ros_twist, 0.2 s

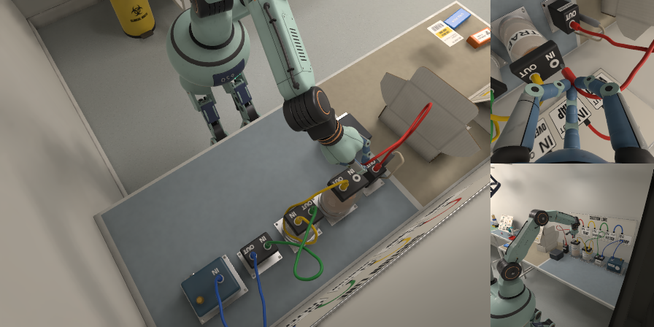R 675 -4 260, 50 44 -75, 58 47 66, 5, tips 0 -12 145, 14 5 146, -4 1 147. Base. Camera 785 -415 991, -35 22 -91, 57 82 -2

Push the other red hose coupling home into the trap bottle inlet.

twist: {linear: {x: -0.003, y: -0.006, z: -0.031}, angular: {x: -0.13, y: -0.32, z: 0.02}}
gripper: {position: 0.000}
thumb: {thumb_x: 0.000, thumb_y: 0.000, thumb_z: 0.000}
index: {index_x: 0.000, index_y: 0.000, index_z: 0.000}
middle: {middle_x: 0.000, middle_y: 0.000, middle_z: 0.000}
cmd_vel: {linear: {x: 0.000, y: 0.000}, angular: {z: 0.00}}
